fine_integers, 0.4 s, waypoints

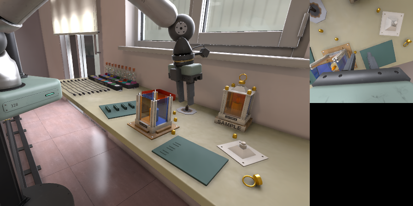R 684 147 880, 16 7 -99, 73 -68 7, 36. Base. Camera 715 -400 1052, -23 91 -33, 96 26 5
68370,14675,88024,28648,12542,2700,3563,0,0,0

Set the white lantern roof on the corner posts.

82732,11740,83426,30188,7904,7900,3563,-14,9,-1
